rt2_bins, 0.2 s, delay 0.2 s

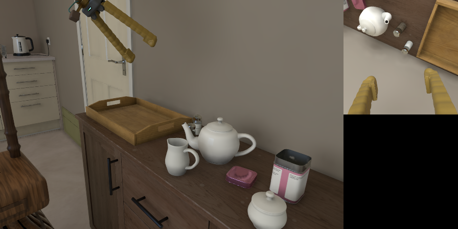R 336 539 355, 29 68 -67, -85 -14 -51, 100. Camera 1046 -18 416, -67 67 -32, 71 71 2

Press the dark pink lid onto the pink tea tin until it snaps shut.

0 163 132 118 108 114 145 73
